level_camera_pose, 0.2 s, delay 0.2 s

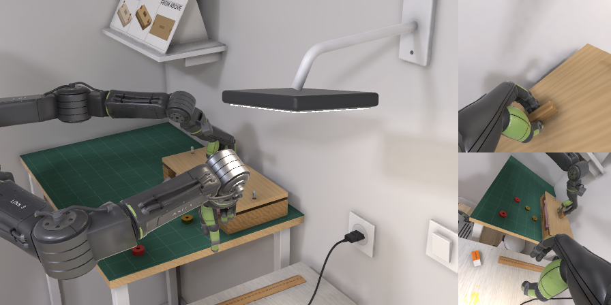R -53 662 1083, 0 100 1, -19 -1 98, 46, tips 15 16 125, 23 77 126, 6 77 125, -10 41 66, -21 39 60. L -41 716 1526, -1 100 5, -86 1 -51, 13, tips 15 -31 124, 23 -59 125, 6 -59 126, -10 -43 56, -22 -42 50. Base. Camera 805, -1 40 92, 100 3 0
R487666521500600501481499598046t500500500i500500500m500500500r500500500l500500500 L490679632499600505414501449013t500500500i500500500m500500500r500500500l500500500 B500500500

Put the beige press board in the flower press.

Rl501500500 L490681632499600505414501449014t500502500i500498500m500498500r500501500l501501500
